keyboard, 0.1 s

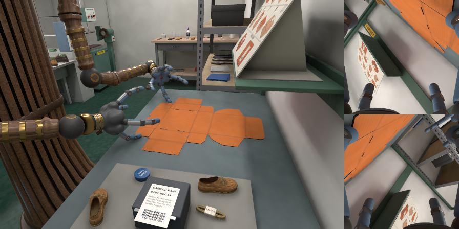R -153 388 815, 68 19 71, 12 -98 15, 188, tips 0 -103 179, 104 0 179, 0 105 179, -104 0 179. L -26 387 1173, 46 20 -86, -8 98 18, 189, tips 0 104 179, 104 0 179, 0 -104 179, -105 0 179. Base. Camera 500, -2 44 90, 100 4 0

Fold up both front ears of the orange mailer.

R> z5 L> r5 s1 z4
